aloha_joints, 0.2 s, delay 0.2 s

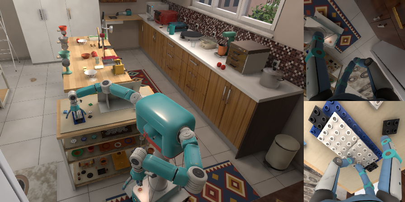R joints 53 87 -61 59 -80 77 87, 431 -678 55, 2 -2 -100, 23 97 -1, 8, tips 0 -9 122, 79 0 120, 0 12 122, -80 0 119. L joints 84 72 -59 114 -78 98 140, 418 276 199, 0 0 -100, 20 98 0, 0, tips 0 6 122, 87 0 116, 0 -5 122, -86 0 116. Torso joints 341. Base. Camera 797 830 1202, -52 -64 -56, -79 61 4
[1.459, 1.257, -1.037, 1.984, -1.359, 1.709, 2.443, 0.00, 0.000, 0.006, 0.122, 0.087, 0.000, 0.116, 0.000, -0.005, 0.122, -0.086, 0.000, 0.116, 0.919, 1.516, -1.071, 1.036, -1.389, 1.346, 1.523, 0.06, 0.000, -0.009, 0.122, 0.079, 0.000, 0.120, 0.000, 0.012, 0.122, -0.080, 0.000, 0.119, 0.341, 0.000, 0.000, 0.000]

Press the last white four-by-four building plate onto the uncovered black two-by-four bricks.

[1.462, 1.259, -1.035, 1.985, -1.357, 1.711, 2.445, 0.00, 0.000, 0.003, 0.121, 0.086, 0.000, 0.115, 0.000, -0.002, 0.121, -0.086, 0.000, 0.116, 0.925, 1.524, -1.071, 1.048, -1.390, 1.361, 1.528, 0.13, 0.000, -0.016, 0.123, 0.093, 0.000, 0.111, 0.000, 0.016, 0.123, -0.095, 0.000, 0.110, 0.341, 0.000, 0.000, 0.000]
